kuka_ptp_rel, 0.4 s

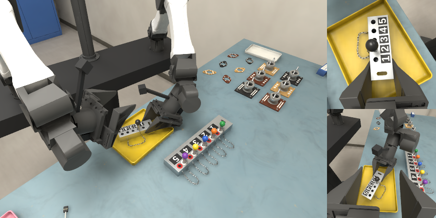R joints 3 38 82 73 25 76, 438 -106 193, -15 90 -42, 99 16 0, 75. L joints 27 46 89 36 58 105, 421 -23 22, -12 -53 -84, -97 24 -1, 40. Camera 835 -305 565, -56 48 -68, 62 78 4

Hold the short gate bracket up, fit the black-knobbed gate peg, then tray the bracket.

L: PTP_REL {A1 -0.03, A2 0.12, A3 0.27, A4 -0.63, A5 -0.40, A6 0.13}
L: GRIP(55.0)
